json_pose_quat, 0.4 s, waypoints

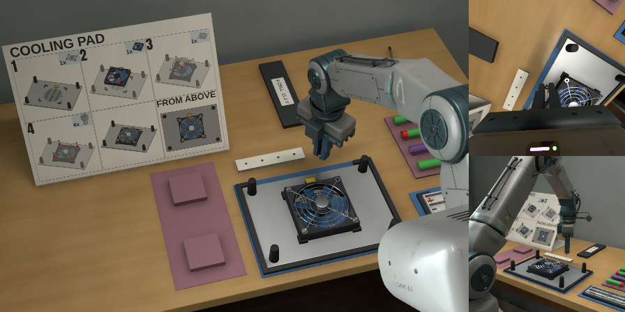R 583 247 79, 1 -1 -100, -63 -78 0, 8. Base. Camera -353 355 1181, 64 5 -77, 7 -100 -1
{"arm": {"position": [0.583, 0.247, 0.079], "rotation": [0.002, 0.942, -0.335, 0.004], "gripper": 0.008}, "base": [0.000, 0.000, 0.000]}

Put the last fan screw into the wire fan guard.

{"arm": {"position": [0.559, 0.221, 0.077], "rotation": [0.002, 0.997, 0.081, 0.002], "gripper": 0.000}}
